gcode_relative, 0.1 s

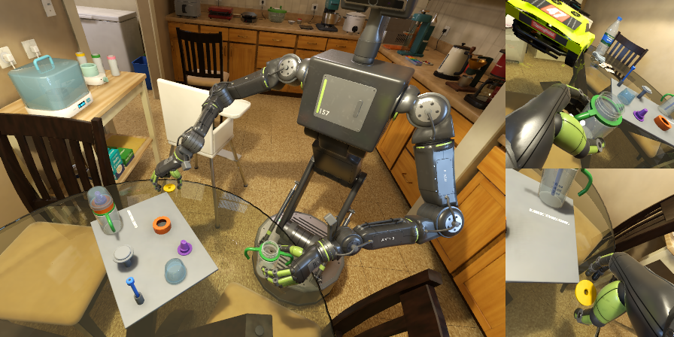R 474 -444 15, 2 1 -100, 71 -71 1, 58, tips 15 10 125, 24 83 125, 6 83 125, -10 40 66, -21 39 60. L 503 45 59, 24 -87 -42, -97 -26 0, 53, tips 15 -13 124, 21 -81 125, 4 -81 125, -12 -78 121, -28 -76 109. Base. Camera 855 182 693, -65 -42 -64, -60 80 8

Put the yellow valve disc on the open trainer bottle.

T1 G91 G1 X-0.1 Y0.5 Z0.2 A-0.1 B-0.2 C0.3 S36.1
T1 M100 (index) 0.1 -1.4 0.0
T1 M100 (middle) 0.0 -1.5 0.0
T2 G91 G1 X0.0 Y0.0 Z0.0 A0.0 B0.0 C0.0 S38.2
